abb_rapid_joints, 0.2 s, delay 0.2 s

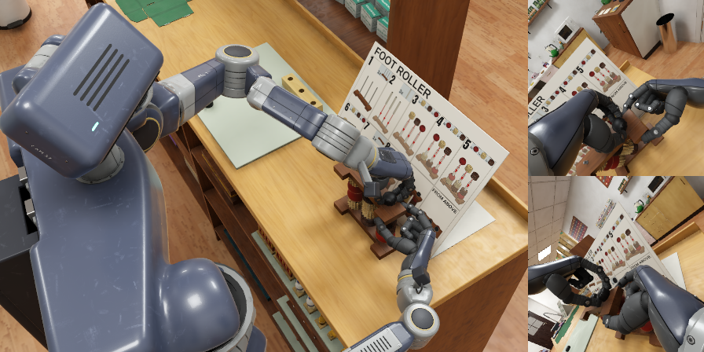R joints 39 17 -51 71 110 -52 -11, 512 0 996, -13 99 0, 99 13 0, 33, tips 15 13 124, 15 78 125, 6 45 63, -10 43 56, -22 42 51. L joints 25 71 -88 97 38 -78 66, 519 28 1021, -1 1 -100, -99 14 1, 22, tips 16 -28 124, 23 -65 125, 6 -64 125, -10 -40 59, -21 -40 53. Torso joints 678. Base. Camera 90 -535 1972, 18 60 -78, 91 -40 -10
T_ROB_R: MoveAbsJ [39.0,16.6,-50.8,70.6,109.6,-52.2,-10.6], vmax, fine, tool0;
T_ROB_R: g_MoveTo 33.1;
T_ROB_R: Set_thumb [14.8,13.0,124.3];
T_ROB_R: Set_index [14.9,77.5,125.1];
T_ROB_R: Set_middle [6.2,44.7,62.6];
T_ROB_R: Set_ring [-9.9,42.9,55.9];
T_ROB_R: Set_little [-21.8,41.7,50.8];
T_ROB_L: MoveAbsJ [24.7,71.0,-87.8,97.1,38.2,-78.4,65.5], vmax, fine, tool0;
T_ROB_L: g_MoveTo 21.9;
T_ROB_L: Set_thumb [16.1,-27.6,123.8];
T_ROB_L: Set_index [23.1,-64.7,124.8];
T_ROB_L: Set_middle [5.8,-64.3,124.7];
T_ROB_L: Set_ring [-9.7,-40.0,59.3];
T_ROB_L: Set_little [-21.3,-40.2,53.3];
Set_torso [678.3];
Set_base [0.0,0.0,0.0];

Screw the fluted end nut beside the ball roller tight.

T_ROB_R: MoveAbsJ [38.9,16.7,-50.8,70.6,109.6,-52.2,-10.8], vmax, fine, tool0;
T_ROB_R: g_MoveTo 17.9;
T_ROB_R: Set_thumb [15.5,44.0,117.3];
T_ROB_R: Set_index [18.5,48.0,117.3];
T_ROB_R: Set_middle [6.2,44.8,62.6];
T_ROB_R: Set_ring [-10.1,43.1,55.8];
T_ROB_R: Set_little [-21.4,41.5,51.3];
T_ROB_L: MoveAbsJ [33.6,75.1,-89.5,91.3,69.2,-54.5,9.8], vmax, fine, tool0;
T_ROB_L: g_MoveTo 7.4;
T_ROB_L: Set_thumb [15.6,-41.6,120.3];
T_ROB_L: Set_index [22.2,-57.8,122.8];
T_ROB_L: Set_middle [5.8,-57.8,122.2];
T_ROB_L: Set_ring [-9.6,-41.8,56.0];
T_ROB_L: Set_little [-21.2,-41.1,51.6];
